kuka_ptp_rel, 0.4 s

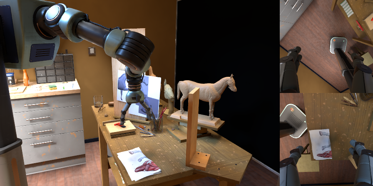R joints -32 72 123 56 -72 75, 313 -407 966, 3 -2 -100, 75 -66 3, 122, tips 0 -71 145, 12 69 146, -12 69 147. L joints 14 125 138 -55 75 -52, 314 326 1298, 0 0 -100, 0 -100 0, 126, tips 0 75 145, 12 -74 147, -12 -74 147. Torso joints 860. Camera -561 -846 1353, 87 42 -25, 43 -90 -1

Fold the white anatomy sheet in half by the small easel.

R: PTP_REL {A1 -0.70, A2 2.09, A3 0.47, A4 1.00, A5 1.29, A6 1.22}
R: GRIP(126.1)
R: SET_thumb({thumb_x 0.0, thumb_y -2.0, thumb_z 0.0})
R: SET_index({index_x 0.0, index_y 2.0, index_z -0.2})
R: SET_middle({middle_x 0.0, middle_y 2.0, middle_z -0.3})
